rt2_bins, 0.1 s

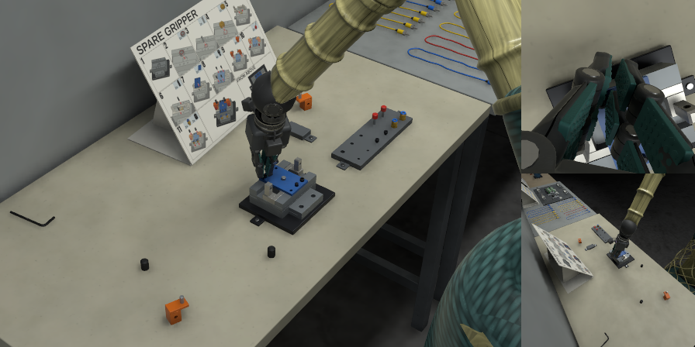R 784 -292 85, 25 -15 -96, -53 -85 0, 8. Base. Camera -110 747 1164, 51 -59 -63, -75 -66 0

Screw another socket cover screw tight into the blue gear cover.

0 126 126 128 128 128 89 255 128 128 128
